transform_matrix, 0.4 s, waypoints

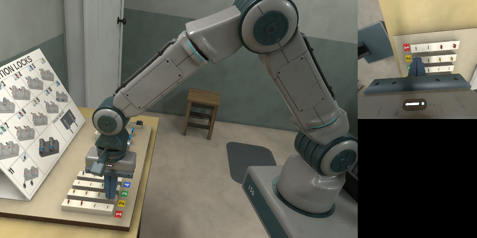R 576 -60 881, 0 0 -100, 98 -21 0, 0. Base. Camera 572 464 1390, -23 -85 -47, -97 19 14
matrix: 0.214 0.977 -0.001 0.576 0.977 -0.214 -0.001 -0.060 -0.001 -0.001 -1.000 0.881; gripper: 0.000
base: 0.000 0.000 0.000

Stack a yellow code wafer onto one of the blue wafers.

matrix: 0.214 0.977 -0.001 0.573 0.977 -0.214 -0.001 -0.082 -0.001 0.000 -1.000 0.915
